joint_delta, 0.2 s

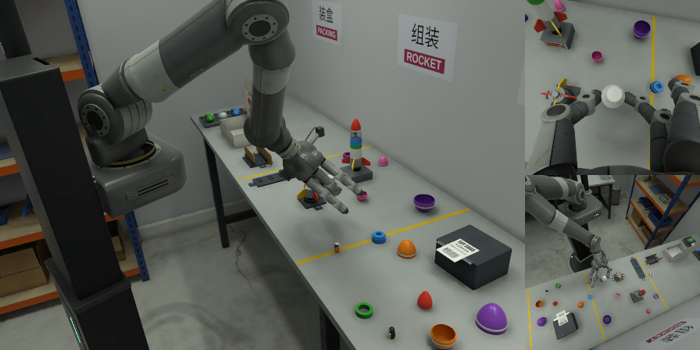R joints 63 56 48 138 42 -55 45, 547 -132 121, 60 -16 -78, -22 -97 3, 34, tips 0 -29 176, 30 101 174, 0 28 178, -30 101 173. Torso joints 870. Camera -237 -929 742, 51 73 -46, 78 -61 -10

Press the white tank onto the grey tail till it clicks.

R445500511497519494499485t500505499i500500500m500493498r500499501
